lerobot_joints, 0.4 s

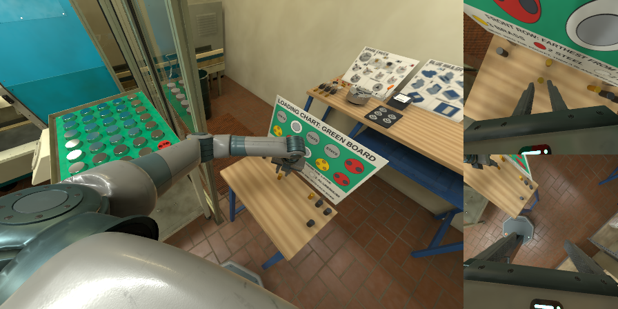R joints 131 75 -95 139 -57 104 -113, 333 -361 484, 0 0 -100, 0 -100 0, 128. L joints 57 13 -76 88 43 -89 72, 641 -6 84, 26 1 -97, 3 -100 0, 34. Torso joints 942. Base. Head 25 50. Camera 125 30 762, 58 27 -77, 42 -91 0
{"right_j1.pos": 130.6, "right_j2.pos": 75.4, "right_j3.pos": -95.2, "right_j4.pos": 139.0, "right_j5.pos": -57.1, "right_j6.pos": 103.9, "right_j7.pos": -112.7, "right_grip.pos": 100, "left_j1.pos": 57.1, "left_j2.pos": 12.7, "left_j3.pos": -76.4, "left_j4.pos": 88.1, "left_j5.pos": 43.3, "left_j6.pos": -88.6, "left_j7.pos": 72.0, "left_grip.pos": 27, "t1.pos": 941.5, "forward.pos": 0.0, "left.pos": 0.0, "turn_left.pos": 0.0, "pan.pos": 25.0, "tilt.pos": 49.9}

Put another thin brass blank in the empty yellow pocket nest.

{"right_j1.pos": 130.6, "right_j2.pos": 75.4, "right_j3.pos": -95.2, "right_j4.pos": 139.1, "right_j5.pos": -57.2, "right_j6.pos": 103.8, "right_j7.pos": -112.7, "right_grip.pos": 100, "left_j1.pos": 55.5, "left_j2.pos": 11.6, "left_j3.pos": -78.3, "left_j4.pos": 81.8, "left_j5.pos": 41.9, "left_j6.pos": -83.0, "left_j7.pos": 70.0, "left_grip.pos": 27, "t1.pos": 942.1, "forward.pos": -0.2, "left.pos": -0.1, "turn_left.pos": 0.0, "pan.pos": 25.0, "tilt.pos": 49.9}
